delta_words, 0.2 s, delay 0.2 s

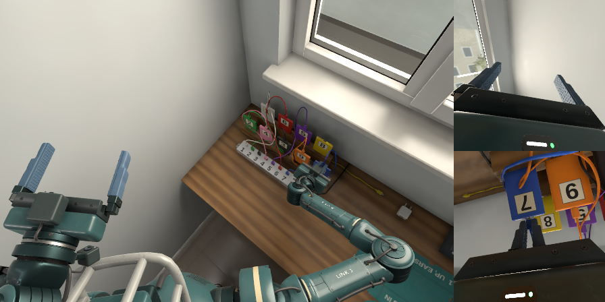R 211 969 363, 55 54 63, -75 -1 66, 11. L -274 339 164, 6 11 99, -97 -21 9, 110. Base. Camera 1142, -14 90 42, 99 15 0

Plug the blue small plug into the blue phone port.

R down 15 tipnear 2 tipleft 1 close 11 L right 1 away 2 tipaway 0 B500500500
